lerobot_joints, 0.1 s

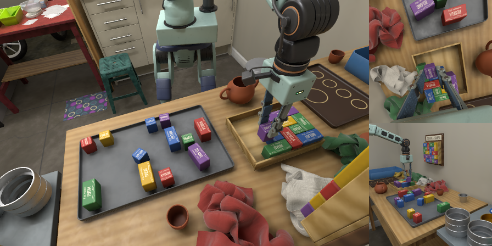R joints -28 53 -9 60 8 67 90, 623 256 915, 0 0 -100, -94 -33 -1, 34. Torso joints 335. Camera 982 67 1352, -65 -7 -75, -2 100 -8
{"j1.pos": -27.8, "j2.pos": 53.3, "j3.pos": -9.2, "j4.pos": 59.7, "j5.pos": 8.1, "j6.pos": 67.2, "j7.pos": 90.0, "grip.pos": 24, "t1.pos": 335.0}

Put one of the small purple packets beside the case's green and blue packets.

{"j1.pos": -28.3, "j2.pos": 53.8, "j3.pos": -9.4, "j4.pos": 59.5, "j5.pos": 7.9, "j6.pos": 67.2, "j7.pos": 90.4, "grip.pos": 22, "t1.pos": 335.0}
